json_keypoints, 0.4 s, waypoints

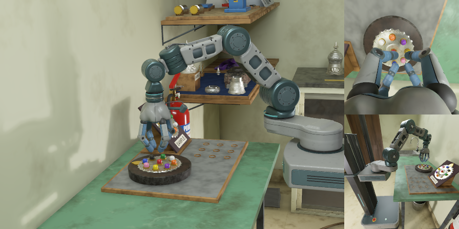R 589 178 130, 1 0 -100, 64 77 0, 29, tips 0 -24 157, 24 0 157, 0 24 157, -24 0 157. Base. Camera 13 1668 688, 31 -91 -27, -95 -31 -5
{"arm": {"points": [587.8, 178.0, 250.4, 572.9, 159.4, 130.3, 604.2, 196.7, 130.5], "thumb": [0.0, -24.2, 157.5], "index": [23.5, 0.0, 156.9], "middle": [0.0, 23.6, 157.4], "ring": [-23.8, 0.0, 157.0]}, "base": [0.0, 0.0, 0.000]}

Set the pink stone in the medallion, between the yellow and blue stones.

{"arm": {"points": [518.7, 156.8, 296.5, 502.8, 137.6, 176.6, 534.8, 175.9, 176.5], "thumb": [0.0, -24.6, 157.3], "index": [23.9, 0.0, 156.7], "middle": [0.0, 24.3, 157.2], "ring": [-24.9, 0.0, 156.9]}}
